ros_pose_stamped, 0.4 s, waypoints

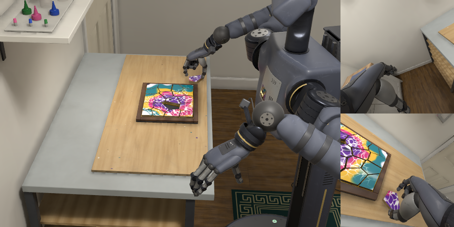R 241 -536 882, 0 -1 -100, 88 -47 0, 37, tips 15 11 124, 15 83 125, 6 44 74, -10 40 66, -22 40 59. L 421 384 1079, 0 0 -100, -100 0 0, 96, tips 15 12 123, 21 -106 124, 4 -106 125, -13 -107 122, -28 -104 102. Base. Camera 726 1244 1867, -17 -82 -54, -98 20 1
right_pose: {position: {x: 0.2413, y: -0.5365, z: 0.8818}, orientation: {x: 0.856, y: 0.517, z: -0.002, w: 0.002}}
right_gripper: {position: 0.0369}
right_thumb: {thumb_x: 0.0147, thumb_y: 0.0113, thumb_z: 0.1240}
right_index: {index_x: 0.0150, index_y: 0.0825, index_z: 0.1253}
right_middle: {middle_x: 0.0063, middle_y: 0.0438, middle_z: 0.0740}
right_ring: {ring_x: -0.0101, ring_y: 0.0401, ring_z: 0.0658}
right_little: {little_x: -0.0216, little_y: 0.0396, little_z: 0.0591}
left_pose: {position: {x: 0.4215, y: 0.3844, z: 1.0795}, orientation: {x: 0.707, y: -0.707, z: -0.001, w: 0.000}}
left_gripper: {position: 0.0960}
left_thumb: {thumb_x: 0.0150, thumb_y: 0.0120, thumb_z: 0.1231}
left_index: {index_x: 0.0211, index_y: -0.1057, index_z: 0.1242}
left_middle: {middle_x: 0.0040, middle_y: -0.1062, middle_z: 0.1253}
left_ring: {ring_x: -0.0125, ring_y: -0.1069, ring_z: 0.1215}
left_little: {little_x: -0.0281, little_y: -0.1044, little_z: 0.1022}
base: {forward: 0.0000, left: 0.0000, turn_left: 0.000}

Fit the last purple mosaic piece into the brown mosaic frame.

right_pose: {position: {x: 0.2420, y: -0.5353, z: 0.8694}, orientation: {x: 0.856, y: 0.516, z: -0.002, w: -0.004}}
right_gripper: {position: 0.0285}
right_thumb: {thumb_x: 0.0147, thumb_y: 0.0168, thumb_z: 0.1240}
right_index: {index_x: 0.0150, index_y: 0.0780, index_z: 0.1253}
right_middle: {middle_x: 0.0063, middle_y: 0.0437, middle_z: 0.0733}
right_ring: {ring_x: -0.0102, ring_y: 0.0398, ring_z: 0.0652}
right_little: {little_x: -0.0209, little_y: 0.0396, little_z: 0.0587}
left_pose: {position: {x: 0.4214, y: 0.3844, z: 1.0793}, orientation: {x: 0.707, y: -0.707, z: 0.000, w: 0.001}}
